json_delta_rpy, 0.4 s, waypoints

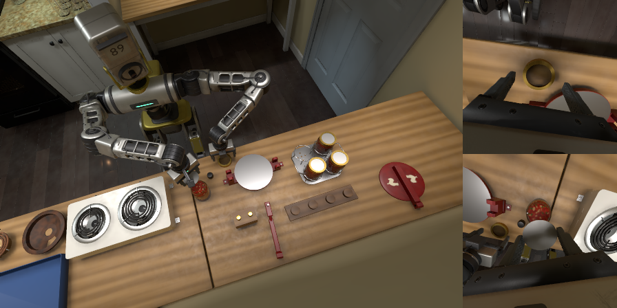R 443 131 202, 0 0 -100, 53 -85 0, 66. L 311 280 51, 0 0 -100, 2 100 0, 94. Base. Camera 796 304 1030, -45 1 -89, 21 97 -9

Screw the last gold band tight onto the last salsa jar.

{"right": {"position": {"x": 7.3, "y": 3.9, "z": -18.4}, "grip": 0.55}, "left": {"position": {"x": 0.7, "y": -0.8, "z": -14.7}, "rotation": {"roll": 0.0, "pitch": 0.0, "yaw": -0.1}}, "base": {"forward": 0.0, "left": 0.1, "turn_left": 0.0}}
